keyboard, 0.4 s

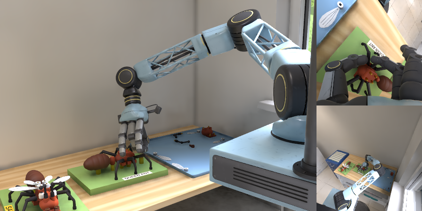R -72 495 1374, 15 87 -47, -31 -41 -86, 6, tips 0 -16 157, 30 94 176, 0 14 160, -30 96 176. Camera 1361, 0 23 97, 100 2 0

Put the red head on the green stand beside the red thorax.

> r9 w1 z9 thumb 0 -2 0 index 0 24 -15 middle 0 2 0 ring 0 21 -14
